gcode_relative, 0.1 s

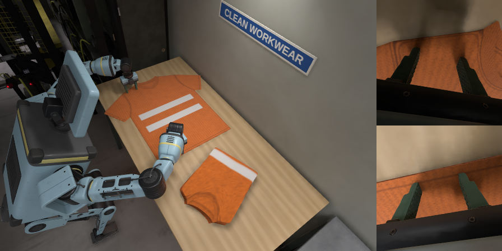R 600 -216 19, 0 0 -100, -100 0 0, 60. L 597 397 19, 0 -1 -100, 100 0 0, 60. Base. Camera 264 -805 1104, 36 52 -78, 84 -54 3

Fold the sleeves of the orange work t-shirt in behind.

T1 G91 G1 X0.0 Y0.0 Z-1.4
T2 G91 G1 X0.0 Y-0.1 Z-1.3
